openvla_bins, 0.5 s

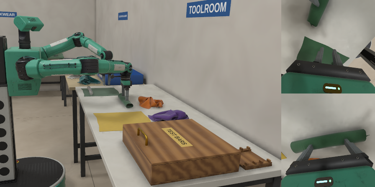R -110 21 1899, -3 97 25, -27 -25 93, 110. L -255 -75 2014, -3 97 24, -83 11 -55, 31. Base. Camera 1378, 4 -97 -24

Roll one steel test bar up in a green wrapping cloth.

140 131 132 128 128 128 255 128 128 128 128 128 128 71 128 128 128
